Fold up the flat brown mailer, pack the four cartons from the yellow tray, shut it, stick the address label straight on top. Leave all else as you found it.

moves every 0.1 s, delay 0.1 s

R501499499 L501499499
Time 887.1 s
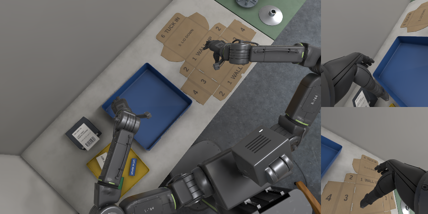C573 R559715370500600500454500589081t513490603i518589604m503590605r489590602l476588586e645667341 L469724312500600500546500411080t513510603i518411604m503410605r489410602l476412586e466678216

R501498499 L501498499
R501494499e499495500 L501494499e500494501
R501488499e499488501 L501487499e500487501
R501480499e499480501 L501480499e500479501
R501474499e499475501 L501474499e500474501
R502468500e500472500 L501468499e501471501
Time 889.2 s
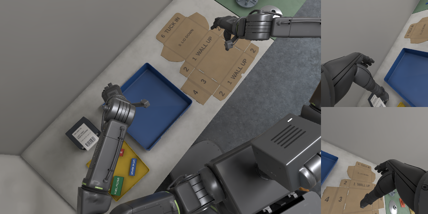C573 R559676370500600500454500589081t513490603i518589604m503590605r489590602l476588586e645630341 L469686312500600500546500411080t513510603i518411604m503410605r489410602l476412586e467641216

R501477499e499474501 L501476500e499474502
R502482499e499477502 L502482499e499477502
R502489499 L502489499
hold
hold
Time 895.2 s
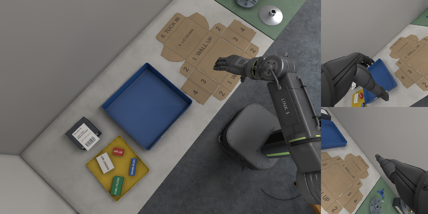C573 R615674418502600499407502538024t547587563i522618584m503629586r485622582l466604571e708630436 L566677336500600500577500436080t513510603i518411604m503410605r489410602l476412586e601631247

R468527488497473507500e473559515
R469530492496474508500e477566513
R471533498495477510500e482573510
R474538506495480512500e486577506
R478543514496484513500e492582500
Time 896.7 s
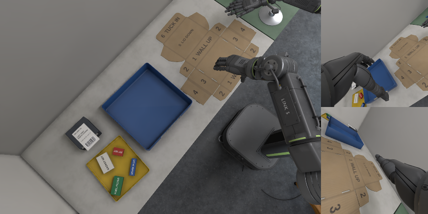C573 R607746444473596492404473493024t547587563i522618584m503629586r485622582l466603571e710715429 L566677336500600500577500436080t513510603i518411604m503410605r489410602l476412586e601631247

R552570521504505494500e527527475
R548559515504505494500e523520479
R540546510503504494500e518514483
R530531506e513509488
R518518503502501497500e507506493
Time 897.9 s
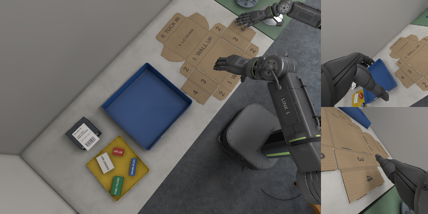C573 R631776453483598500402483499024t547587563i522618584m503629586r485622582l466603571e724728417 L566677336500600500577500436080t513510603i518411604m503410605r489410602l476412586e601631247

Lt545460494i502481490m500484497r499491497l499498498
Lt546437477i504473482m500474491r498480490l496494496
Lt520426463i504478483m500470484r497476486l492488490
Lt491440465i502488489m500478485l492488489
Lt481465479i501495495m500490491r498491493
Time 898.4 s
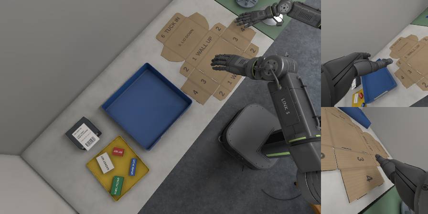C573 R631776453483599500402483499024t547587563i522618584m503629586r485622582l466603571e724728417 L566677336500600500577500436051t567448583i521386589m503383596r487390593l472406582e601631247

Lt485486493i500497496m500496495r499496496l497496495
Lt493495498i500497497r499498497l498497496
Li500498497l499497496
L500501498501500500500
L497504496503499499500i501498497r500496496
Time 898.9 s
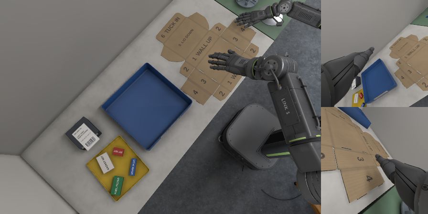C573 R631776453483598500402483499024t547587563i522618584m503629586r485622582l466603571e724728417 L566677336500600500577500436024t548413563i522381584m503371585r486383587l467400576e601631247

L493508493505499498500t499500500r500496496
L489513490508498497500e494532485
L485519487510498497500r500498497e494543481
L482527484511497496500r500498497e494555480
L480537481511496495500
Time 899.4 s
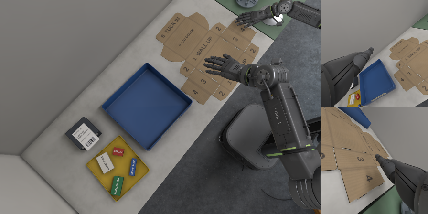C573 R631776453483598500402483499024t547587563i522618584m503629586r485622582l466603571e724728417 L562681334503600508578503437024t546413563i523382584m503371585r486379584l467400575e599640242

L478551478509497495500
L477570474504498495500e504583488
L481592473498502494500e509591495
L491613478491507494500e512595507
L505628490487514494500l500499499e515597520
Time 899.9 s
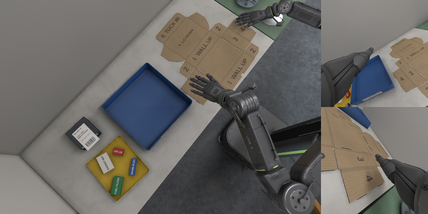C573 R631776453483599500402483499024t547587563i522618584m503629586r485622582l466603571e724728417 L553704325511598519580503440024t546413563i523382584m503371585r486380584l467400575e600673235

L519630509486519496500e518596534
L529620530490521499500l500500499e521592546
L532601550495518504500e525584554
L531580564501514509500e529573558
L527559571505510513500l499497497e533562560
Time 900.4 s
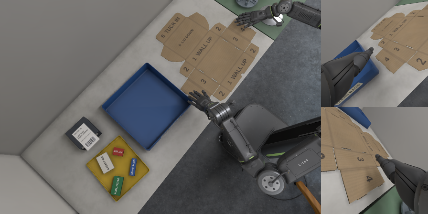C573 R630776453483599500401483499024t547587563i522618584m503629586r485622582l466603571e724728417 L559756329518598501564489424024t546413563i523381584m503371585r486380584l467400576e608713249

L525541573508507515500e534551558
L524528570509504515500i500497497e534541555
L523518564508503514500l500500499e531531549
L521510555507503512500l500500499e527523543
L518505544506503510500l500499498e522516534
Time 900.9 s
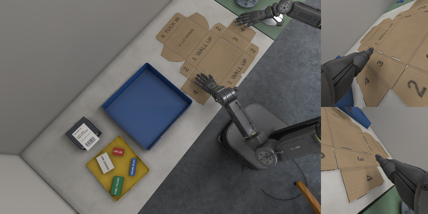C573 R631776453483599500402483499024t547587563i522618584m503629586r485622582l466603571e724728417 L569775359500600509556507417025t546413563i523379582m503371585r486380584l467398574e621734272

L513501531504502507500e516510525
L508500518503501504500
hold
hold
hold
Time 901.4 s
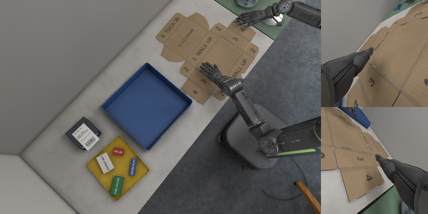C573 R631776453483598500402483499024t547587563i522618584m503629586r485622582l466603571e724728417 L574776372491599515552517416025t546413563i523379581m503371585r486380584l467397572e628739282

hold
hold
hold
L501498498r499497497
hold
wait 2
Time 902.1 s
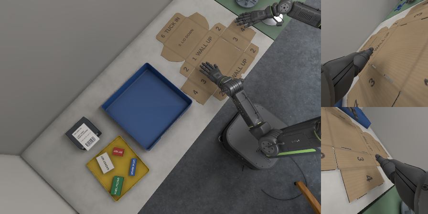C573 R631776453483598500402483499024t547587563i522618584m503629586r485622582l466603571e724728417 L574776372491599515552517416025t546413563i523379581m503371585r485377581l467397572e628739282

R501511500 L500512500r500501501
R500523501 L500525500500499501500
R500533501 L500534501
R500534501 L501535501
R501532500500500500500 L501532500
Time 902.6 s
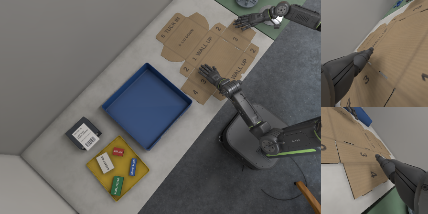C573 R631784454483598500402483499024t547587563i522618584m503629586r485622582l466603571e721729416 L573784372491598515553517417025t546413563i523379581m503371585r485378582l467397572e629739283

R503527498 L502527498
R510517493 L507517494500501500500
R520511486m500499501 L515510489500502500500i500499499m501501502
R529507481i501500500 L521507485499503499500m501504505
R535506477i502499501 L526505482498503499500m502505507
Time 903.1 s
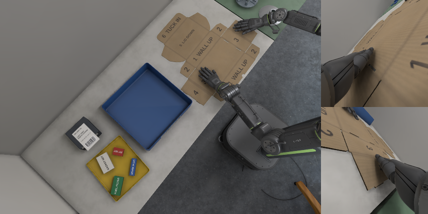C573 R634791452480598500402480499028t547587563i521623579m502633580r484624578l466603571e720731413 L576792371489598516552520417029t546413563i522376577m502366579r484375577l467397572e631740283

R538505475m502496505 L528504480498504499500i501503503m502507509r502504505
R539504474i503498502m502495506r501496505 L529504480498504498500i501503504m502508510
R538504474i503497503m503493509 L529504480498504498500i501504504m503508509r502505506
R538504475i503497503m503492510r501495506 L528504480497504498500i501505505m503508510r502506506
R538504475i502496503m503491510r501495506 L528504479497504498500i501506506m503507509r502506507
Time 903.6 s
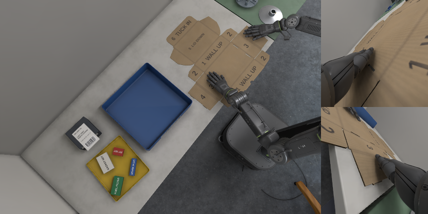C573 R649791442480598501402480500028t547587563i522623578m503633581r485624579l466603571e738732408 L587792364490598518548521415028t546413563i522377578m502367580r485376578l467397572e637740273

R538505475i502496503r501495506 L528505480497504498500i501505505m503510511
R536505476i502497502r500494506 L527505481497504498500i501505505m503509510
R532505478i502497502 L524505483497504498500i500505506m503510511r501506507
R522505485i502498501r500494506 L517505488i500505506r501507508
R512505491i502499500m502492509 Li500506507m502510511r501507508
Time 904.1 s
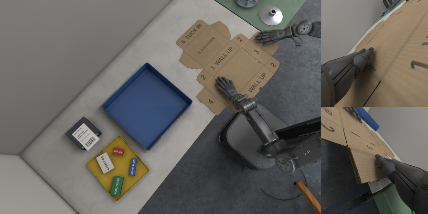C573 R663791433479598501402479500027t547587563i523622580m504631582r486622581l466603571e754728403 L597791356490598519544521412027t546413563i523378579m504368582r486377580l467397572e643738264

Ri501499499m502492509 Lm502511512r501507508
Ri501500499m502491510r499494506 Li499506507m502511512
Ri501500498r499494507 Lm503512512
Ri501500497m502490511 L502507497i499506507m503512512r501506506
R499506500i502501497 L499507498m503513512
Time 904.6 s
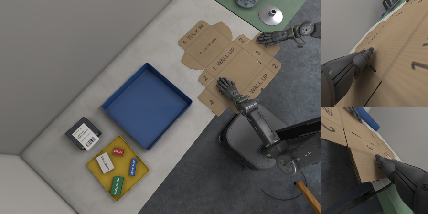C573 R664791432479598501402479500027t547587563i523622579m503631582r485623581l466603571e757727402 L598791356490598519543522412026t546413563i523379581m503370584r485378582l467397572e644738262

R492506502i501502495m503489512 L494507499m503513512
R489505503i500499501m503488513r500493508 L492507500m503513513r501506506
Ri498497504m502487513r499493507 Lr500506506
Ri498497505m502488512 L495508500
R495507501i499499502m502488512r499494505 Li497504504m500512511
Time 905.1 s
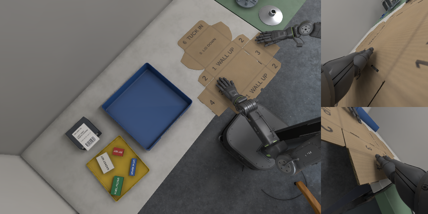C573 R663791433478598501402478499025t547587563i523621579m504629585r486620584l466603571e755728402 L597791356489597520542522412024t546413563i525381583m505371586r487380584l467397572e642738262

Ri500499502r499496504 Li496503504r498504504
Rr498496504 Li496503503m499512511
Rm501490510 Li496503504r497503503
R497506499m501490510r498497504 L497507499i496503503
R494497502r498497503 L494499502m499511510r497502502
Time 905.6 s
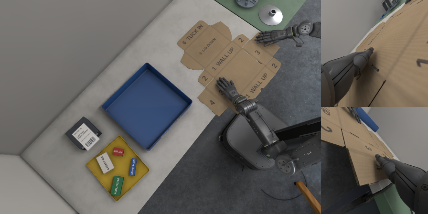C573 R662791433477597501403477499025t547587563i523620581m504629586r486620584l466603571e754728402 L596791356489597520542523412024t546413563i523381584m505372586r486380584l467397572e641738262

R491487506m501490509r498497503 L493488504i496502502m499511510
R487476514499499495500m501490509r498497503 L497477506494500497500m498510509r498501501
R484471523499499498500m500491508r499501498 L507470507493501497500m497508507r500498498
R481472536499498502500m498500500r501504496 L527470505492503498500i502497496m497506505r501497497
R481478546499498505500m499508492r501504495 L546474501490504499500i503496495m500493494r501497497
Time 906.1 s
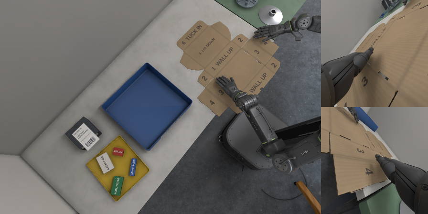C573 R657783439481598500402481498019t547587563i523620581m505618596r484618586l466603571e752727406 L596783358492599514542516411017t546413563i519385588m503382596r484381584l467397572e640738263

R482484546500498506500m499510490r501503497 L559479499489506499500m501491492r501498498
R485488539500498505500 L562481498489506499500m501492492
R490493524 L562482499489507498500i501497496m500495494
Rm500501499 L560483498489506499500
L553485498491506499500m500498498
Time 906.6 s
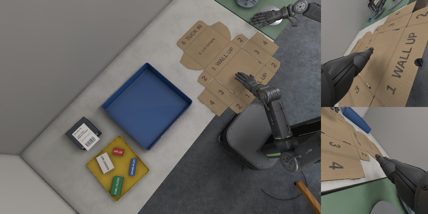C573 R650778455474597498403474496024t547587563i523620581m504628586r485622582l466603571e742726415 L620775358494600500534502406022t546413563i522383586m504373587r485378582l467397572e649739264

R500499499 L543488498492505499500m500499500
L527492499
hold
hold
hold
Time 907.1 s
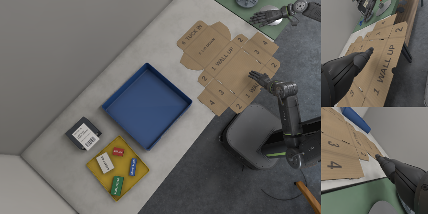C573 R650778455474597498403474496025t547587563i523620581m504629586r485622582l466603571e741726415 L634771358495599491529493405023t546413563i522383585m503371586r485378582l467397572e656740267

hold
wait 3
R500499498 L500501499
hold
Li500497497
hold
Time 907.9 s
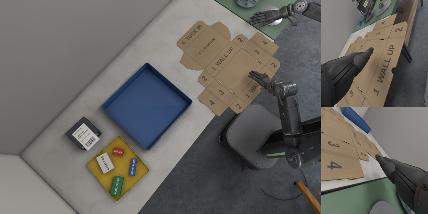C573 R650778455474597498403474496025t547587563i523620581m504629586r485622582l466603571e741726415 L634771358495599491529493405023t546413563i522383585m503371586r485378582l467397572e656740267

hold
Lt503501501i500501500
Lt516516510i499507508m500505505r501502502
Lt518540525i497518515m500516512r502508508l501502503
Lt499563537i496525517m500527516r503516513l504505507
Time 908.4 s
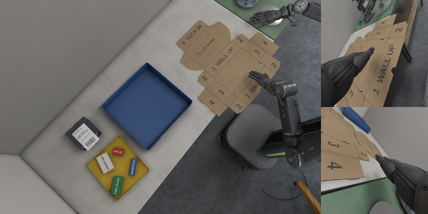C573 R650778455474597498403474496025t547587563i523620581m504629586r485622582l466603571e741726415 L634771358495599491529493405026t552417565i522383586m503372587r485379582l467397572e656740267

Lt463575532i497519511m500527512r503520514l507511511
Lt454559517i498513507m500520507r503522512l508513511
Lt466534503m500513503r501515507l505508507
Lt484516497r501509503l503505503
Lt494507498
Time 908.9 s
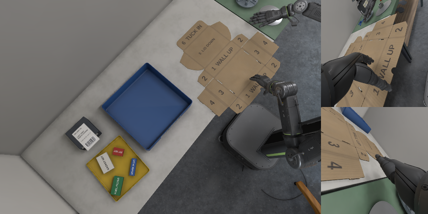C573 R650778455474597498403474496025t547587563i523620581m504629586r485622582l466603571e741726415 L634771358495599491529493405080t522504605i518409604m504407605r489406601l475410584e656740267

Lt494503499
hold
hold
hold
hold
hold
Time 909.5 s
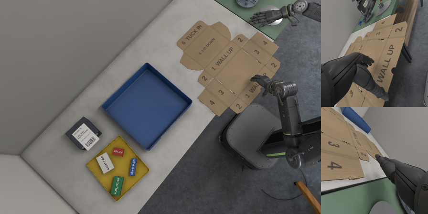C573 R650778455474597498403474496025t547587563i523620581m504629586r485622582l466603571e741726415 L634771358495599491529493405080t512510603i517411604m504410605r490410602l477415587e656740267

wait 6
R492506502500500501500 L501512499500499500500
R482513506500500502500 L501523499
R469523510500500503500 L501527499
R461527512500499503500 L500523499500499500500
R462527511501499503500 L500518498
R468522509501499503500 L501515498
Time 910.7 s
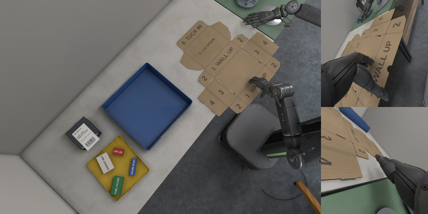C573 R642784458472596498404472495025t547587563i523620581m504629586r485622582l466603571e729728415 L634778358495599491530493405080t512510603i517411604m504411605r490410602l477415587e657740267

R481513504 L501510498
R491506501
hold
hold
hold
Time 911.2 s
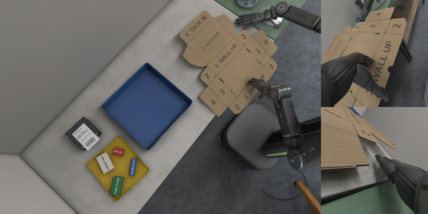C573 R633790460469595498405469494025t547587563i523620581m504629586r485622582l466603571e716728416 L634782358495599491530493405080t512510603i517411604m503410605r490410602l477415587e658740266

L500501499
hold
hold
hold
hold
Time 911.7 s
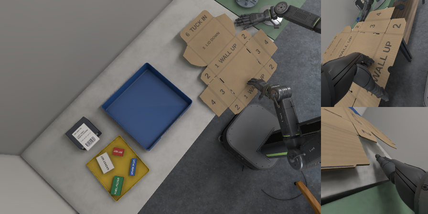C573 R633790460469595498405469494025t547587563i523620581m504629586r485622582l466603571e716728416 L634782358495599491531493405080t512510603i517411604m503410605r490410602l477415587e658740266

hold
Lm500502500
hold
hold
hold
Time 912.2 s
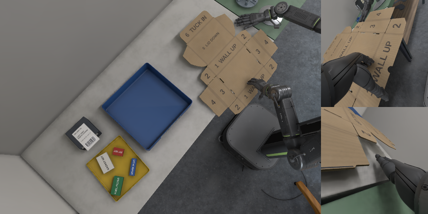C573 R633790461469595498405469494025t547587563i523620581m504629586r485622582l466603571e716728416 L634782358495599491530493405080t512510603i517411604m503410605r490410602l477415587e658740266

R490499496500499500500
R479500493 Lm500502501
R468500489 Lm501502501
R464501486500499500500
R461500485 Lm501502501
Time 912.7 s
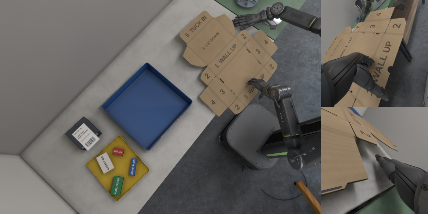C573 R626791458469595497405469494025t547587563i523620581m504629586r485622582l466603571e711728415 L634782358495599491530493405080t512510603i517411604m503410605r490410602l477415587e658740266

R461499485
R464498486 Lm500502501
R468498487 L501499499
R479499491 L500491499
R489499495 L498482502500500499500
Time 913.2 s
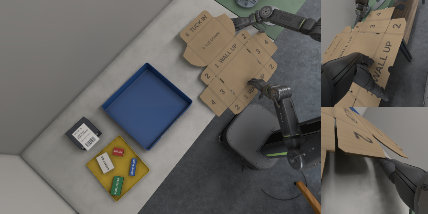C573 R611791453469595497405469493025t547587563i523620581m504629586r485622582l466603571e697725414 L634782358495599491530493405080t512510603i517411604m504410605r490410602l477415587e658740266

L488481514502499499500
L478484528504499498500m500499500
L468490539505498497500e467508535
L464494543505498497500m500499499e461506538
L468501537504497497500e462502532
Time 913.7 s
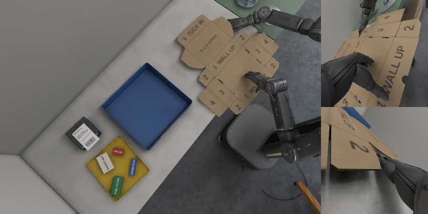C573 R609791452469595497405469493025t547587563i523620582m504629586r485622582l466603571e694724413 L627776367498600495532496405080t512510603i517411604m504411606r490410602l477415587e653742273

L476510528501497497500e469499525
L487517515498496497500e480499517
Ri499500500 L494520507497497498500
L499517501497498499500m500498500
Ri500501499 Lm499496501
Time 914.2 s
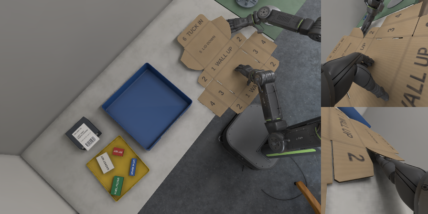C573 R609791452469595497405469493024t547587563i522619582m504629586r485622582l466603571e694724413 L619780377501600496536496407080t512510603i517411604m504414604r490410602l477414587e641742284

Lm499496502
Lm499496502
Ri501501499 Lm499495502
Lm499494502
R493498498500501502500i501501499 Lm499493503
R482496494500503506500 Lm499492503
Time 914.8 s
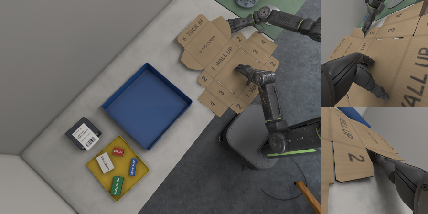C573 R609791452469595497405469493025t547587563i522620582m504629586r485622582l466603571e694724413 L619780377500600497536497407080t512510603i517411604m504415603r490410602l477414587e641742284

R473488489500502512500 Lm499491502
R472479485499497516500i501501498 Lm499489502
R480471484499491517500t501500499i501501498 Lm500489501
R490467483499485515500t503500498i501501499 L501511498495500497500m502490501
R501466483500480511500i500500501 Lm502491500
